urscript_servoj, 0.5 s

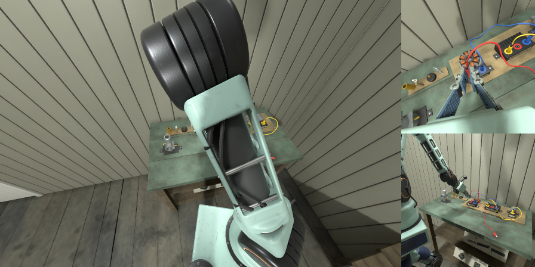R joints -60 32 -40 138 -5 -26 32, 516 149 111, 70 8 -71, 10 -99 -2, 11. Torso joints 351. Base. Camera -4 146 682, 63 9 -77, 14 -99 0
servoj([-1.0428, 0.5544, -0.6929, 2.4144, -0.0819, -0.4525, 0.5562])
rq_move(235)
set_torso([0.351])
set_base([0.000, 0.000, 0.0000])

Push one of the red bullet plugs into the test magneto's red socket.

servoj([-0.9939, 0.6080, -0.6597, 2.4074, -0.0960, -0.5088, 0.5704])
rq_move(255)
